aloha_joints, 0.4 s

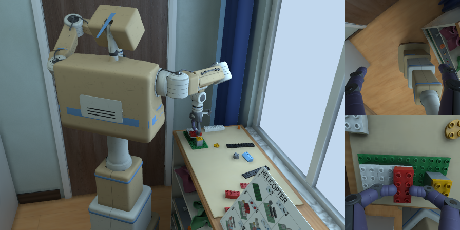R joints 90 31 -125 89 -54 0 -65, 399 -290 923, 1 0 -100, -85 -53 -1, 18, tips 0 -17 127, 0 18 127. L joints 121 19 -105 102 -80 27 -99, 373 168 1181, 0 0 -100, 0 -100 0, 126, tips 0 75 146, 0 -74 147. Torso joints 648. Base. Camera -1139 -611 1857, 85 26 -46, 30 -95 3
[2.103, 0.331, -1.832, 1.774, -1.391, 0.473, -1.722, 1.00, 0.000, 0.075, 0.146, 0.000, -0.074, 0.147, 1.568, 0.547, -2.186, 1.546, -0.941, -0.001, -1.130, 0.14, 0.000, -0.017, 0.127, 0.000, 0.018, 0.127, 0.648, 0.000, 0.000, 0.000]

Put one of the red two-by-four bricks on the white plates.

[2.107, 0.334, -1.828, 1.782, -1.393, 0.474, -1.715, 1.00, 0.000, 0.075, 0.146, 0.000, -0.074, 0.147, 1.578, 0.556, -2.182, 1.572, -0.951, -0.005, -1.118, 0.13, 0.000, -0.017, 0.127, 0.000, 0.017, 0.127, 0.647, 0.000, 0.000, 0.000]
